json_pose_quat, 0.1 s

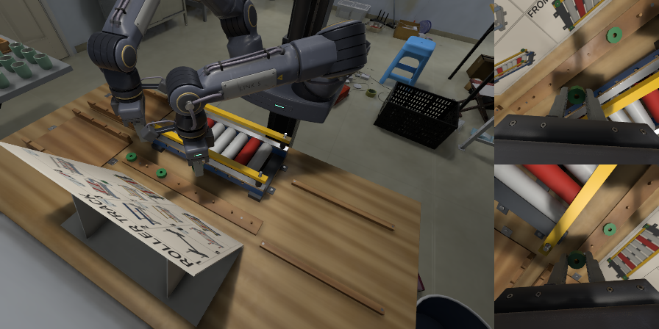R 598 -183 911, 0 0 -100, 71 71 0, 29. L 605 9 899, 0 0 -100, -66 -75 0, 29. Camera 878 279 1372, -57 -27 -77, -50 86 7
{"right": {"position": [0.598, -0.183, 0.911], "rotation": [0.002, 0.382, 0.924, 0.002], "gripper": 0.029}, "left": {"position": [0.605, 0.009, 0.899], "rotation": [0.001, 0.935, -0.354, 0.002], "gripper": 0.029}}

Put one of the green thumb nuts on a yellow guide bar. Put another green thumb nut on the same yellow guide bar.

{"right": {"position": [0.583, -0.188, 0.933], "rotation": [0.001, 0.258, 0.966, 0.002], "gripper": 0.000}, "left": {"position": [0.596, 0.028, 0.914], "rotation": [0.001, 0.976, -0.216, 0.002], "gripper": 0.000}}
